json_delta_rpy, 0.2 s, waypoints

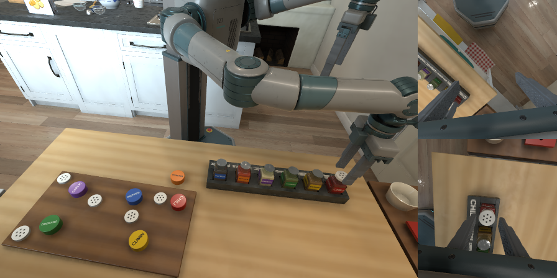R 775 -225 116, 0 0 -100, 54 -84 0, 52. L 586 -16 318, 0 0 -100, 0 100 0, 128. Base. Camera 704 -799 593, -45 58 -68, 75 65 5

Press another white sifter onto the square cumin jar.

{"right": {"position": {"x": -119.4, "y": -122.0, "z": 19.6}}, "left": {"position": {"x": 0.0, "y": -0.5, "z": -0.3}, "rotation": {"roll": 0.0, "pitch": -0.1, "yaw": 0.0}}, "base": {"forward": -0.5, "left": 0.1, "turn_left": 0.0}}
